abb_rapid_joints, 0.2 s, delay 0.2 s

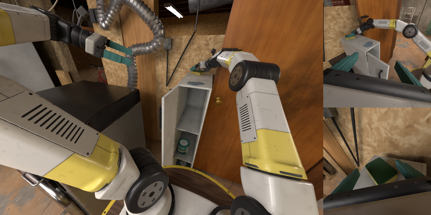R joints -17 50 -4 44 35 30 135, 932 116 1245, 75 52 -41, 57 -82 0, 110. L joints -32 -31 -64 93 32 88 82, 365 363 1379, 58 -72 -38, -82 -53 -23, 110. Camera -53 37 1426, 80 33 -51, 38 -92 0
T_ROB_R: MoveAbsJ [-16.6,50.1,-4.3,44.4,34.6,29.6,135.0], vmax, fine, tool0;
T_ROB_R: g_MoveTo 110.0;
T_ROB_L: MoveAbsJ [-32.4,-30.8,-63.7,92.7,31.6,88.4,82.0], vmax, fine, tool0;
T_ROB_L: g_MoveTo 110.0;

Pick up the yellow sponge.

T_ROB_R: MoveAbsJ [-15.6,55.6,-3.6,36.6,34.8,32.4,134.3], vmax, fine, tool0;
